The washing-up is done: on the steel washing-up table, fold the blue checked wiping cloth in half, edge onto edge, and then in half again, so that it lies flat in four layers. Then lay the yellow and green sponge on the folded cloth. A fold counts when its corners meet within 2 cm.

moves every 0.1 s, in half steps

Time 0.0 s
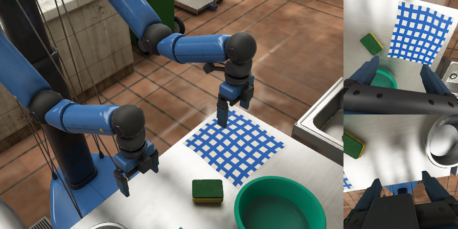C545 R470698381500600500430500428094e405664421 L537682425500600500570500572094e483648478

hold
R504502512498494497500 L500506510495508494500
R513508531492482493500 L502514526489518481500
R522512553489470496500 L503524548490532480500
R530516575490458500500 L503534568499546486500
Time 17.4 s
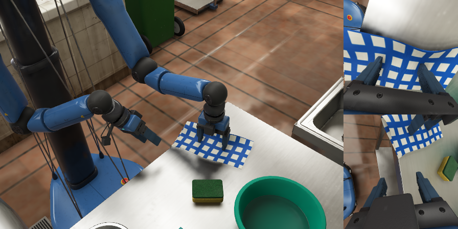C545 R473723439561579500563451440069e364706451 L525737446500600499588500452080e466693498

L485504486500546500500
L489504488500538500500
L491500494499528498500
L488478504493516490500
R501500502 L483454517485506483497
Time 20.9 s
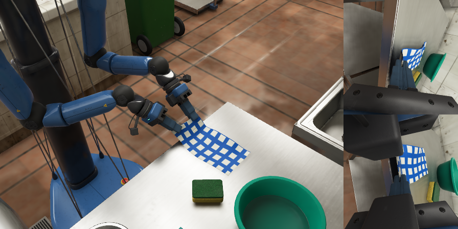C545 R496726455578560484548426453003e372705455 L511727469553566447548425455003e411705541

R490436507521500525500 L492434509522500523500
R488440511525498527500 L488438511525500527500
R488460511522498523500 L487458512523500525500
R490480510517500520500 L488476511519500519500
R493492508509500513500 L493490508511500512500
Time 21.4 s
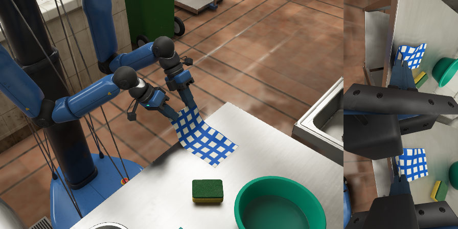C545 R494715457564577497561447442003e382702455 L508715472538584461561446442003e427707532

L497496502
R498500501501500502500
hold
hold
R512492486504500505500 L513488488505500506500
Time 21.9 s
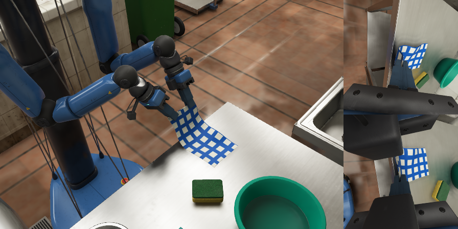C545 R494714458563578499562449441003e383702455 L508715472537585462562448441003e428707531

R527482473510502510500 L528478474508502511500
R540480463513504515500 L542478462512504513500
R547484456515504517500 L548482454513504515500
R550492453515502517500 L550490453513502515500
R550500453515500517500 L548498454512500513500
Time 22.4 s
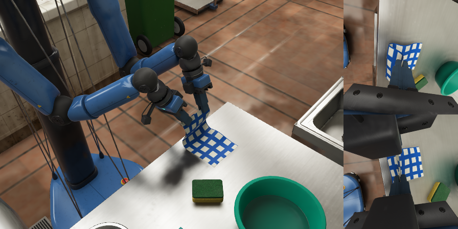C545 R506710446552585508566466434003e401694449 L520711460524593472566463434003e451703515

R547510453515500517500 L546508454512500513500
R546520454516500515500 L545518457514500512500
R545532460516500515500 L543528461516500515500
R542540462515502517500 L540538463517502517500
R535544467513502515500 L535544467517502517500
